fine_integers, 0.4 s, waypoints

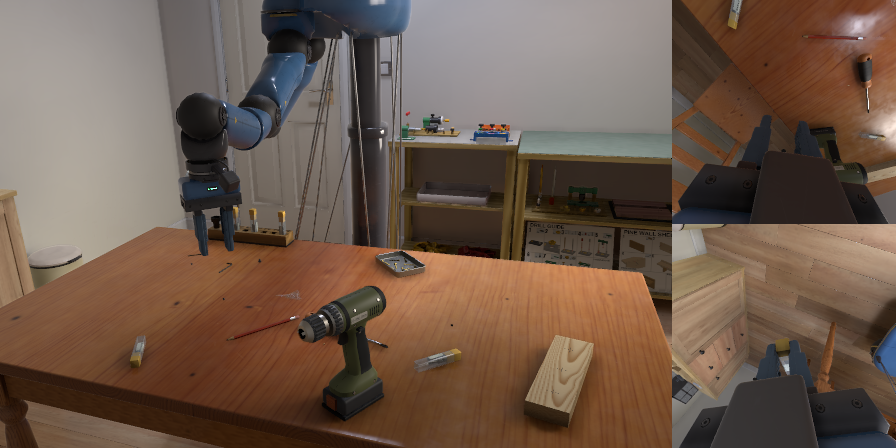R 613 -468 863, 39 29 -87, -89 -10 -44, 17. L 128 872 1020, 0 0 -100, -88 -47 0, 34. Base. Camera -160 1774 1367, 8 -94 -32, -100 -7 -3
61251,-46797,86310,-20173,16978,-1589,1656,12806,87194,102020,26923,-16169,-42,3373,0,0,0

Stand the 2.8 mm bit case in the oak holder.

61254,-46798,86312,-20176,16984,-1590,1236,12807,87200,102032,26934,-16176,-35,3373,211,951,-1424
